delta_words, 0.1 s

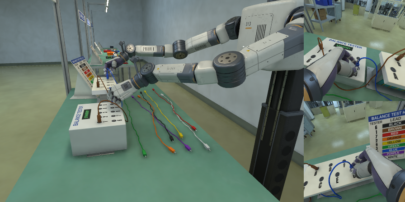R -273 232 1177, -16 71 -68, -96 6 28, 1, tips 14 35 124, 16 56 126, 6 45 63, -10 42 56, -22 42 51. L -184 282 852, -49 71 50, 72 2 69, 0, tips 17 -36 124, 17 -58 125, 6 -45 63, -10 -43 56, -22 -41 51. Camera 421, 0 33 95, 100 0 0

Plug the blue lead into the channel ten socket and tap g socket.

R left 1 down 4 tipaway 0 close 1t503518494i503483493m500500500r499499501l500500500 L left 1 down 4 tipaway 0 close 1t502485495i502515494m500500500r500500500l500500500
